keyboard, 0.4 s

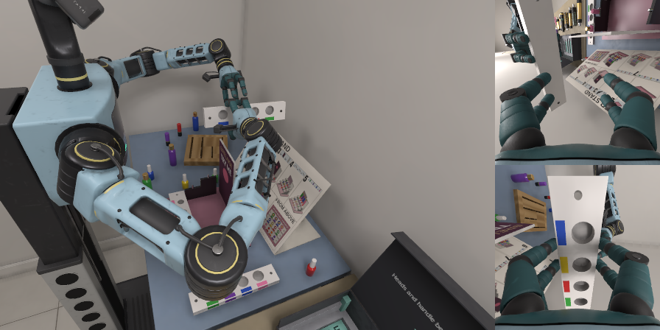R -12 379 727, -33 24 91, -8 -97 22, 49, tips 19 -32 130, 19 34 131, -19 33 131, -19 -32 131. L -8 392 857, 33 50 -80, -13 87 48, 74, tips 18 45 131, 19 -45 131, -19 -45 131, -19 46 131. Base. Camera 767, 4 61 79, 100 -7 0

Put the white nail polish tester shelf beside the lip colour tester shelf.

R> a13 f7 s2 k22 e8 l5 x15 L> a31 f23 w34 i23 q1 j6
